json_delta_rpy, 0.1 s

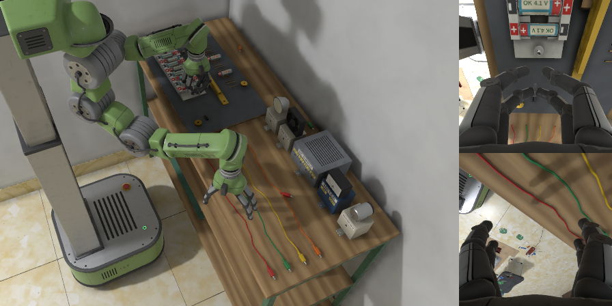R 331 -539 92, 0 -11 -99, 63 -77 9, 126, tips 18 -74 147, 18 74 147, -18 74 147, -18 -74 147. L 457 -28 87, 0 -1 -100, 100 0 0, 17, tips 18 17 146, 18 -16 147, -18 -8 143, -18 8 143. Base. Camera -49 -1109 1206, 33 52 -78, 88 -47 6

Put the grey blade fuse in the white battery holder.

{"left": {"position": {"x": 0.6, "y": 15.9, "z": 0.6}, "rotation": {"roll": 0.1, "pitch": -0.3, "yaw": 0.0}}}
